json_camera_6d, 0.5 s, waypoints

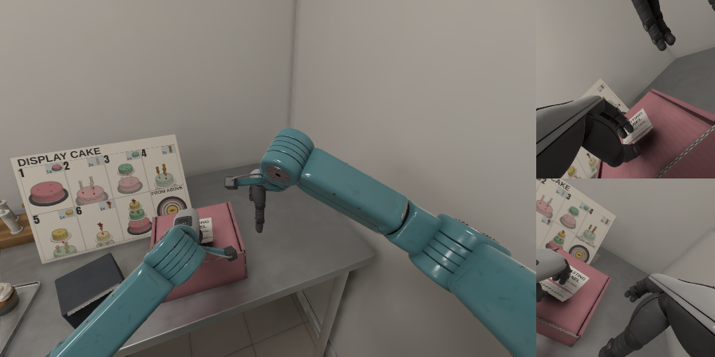R -26 73 565, -13 84 53, -15 -54 83, 92, tips 15 -6 124, 21 100 125, 4 100 125. L -177 145 594, -11 58 81, 28 80 -53, 21, tips 15 -26 124, 22 -63 125, 4 -63 125. Base. Head -9 35. Camera 1443, 0 -82 -57
{"right": {"position": [-0.026, 0.073, 0.565], "rotation": [-0.980, -0.033, -0.198, -0.149, -0.544, 0.825], "gripper": 0.092, "thumb": [0.015, -0.006, 0.124], "index": [0.021, 0.100, 0.125], "middle": [0.004, 0.100, 0.125]}, "left": {"position": [-0.177, 0.145, 0.594], "rotation": [0.954, -0.171, 0.245, 0.280, 0.799, -0.532], "gripper": 0.021, "thumb": [0.015, -0.026, 0.124], "index": [0.022, -0.063, 0.125], "middle": [0.004, -0.063, 0.125]}, "base": [0.000, 0.000, 0.000], "head": [-0.155, 0.608]}

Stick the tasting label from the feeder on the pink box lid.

{"right": {"position": [-0.027, 0.073, 0.565], "rotation": [-0.980, -0.029, -0.197, -0.148, -0.557, 0.817], "gripper": 0.093, "thumb": [0.015, -0.007, 0.125], "index": [0.021, 0.100, 0.126], "middle": [0.004, 0.101, 0.125]}, "left": {"position": [-0.178, 0.148, 0.602], "rotation": [0.955, -0.167, 0.246, 0.297, 0.527, -0.796], "gripper": 0.030, "thumb": [0.015, -0.021, 0.124], "index": [0.022, -0.066, 0.125], "middle": [0.004, -0.066, 0.125]}, "base": [0.000, 0.000, 0.000], "head": [-0.154, 0.608]}
